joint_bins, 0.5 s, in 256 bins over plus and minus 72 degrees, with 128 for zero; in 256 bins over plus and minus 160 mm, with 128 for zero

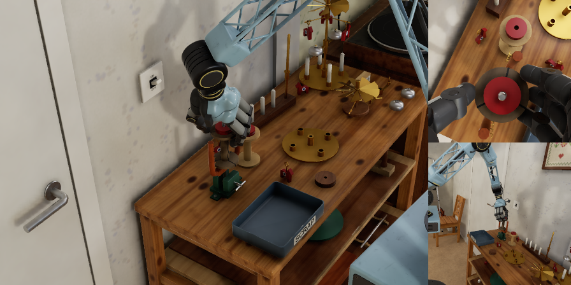R joints 29 39 51 113 -69 59 -145, 700 4 196, 20 -38 -90, -89 -46 -1, 65, tips 0 -42 176, 30 33 177, 0 46 179, -30 33 177. Torso joints 518. Camera -301 1046 1223, 57 -57 -59, -73 -68 -4

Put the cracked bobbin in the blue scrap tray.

131 124 132 127 133 131 123 84 128 129 128 128 128 128 128 127 127 128 127 127 129
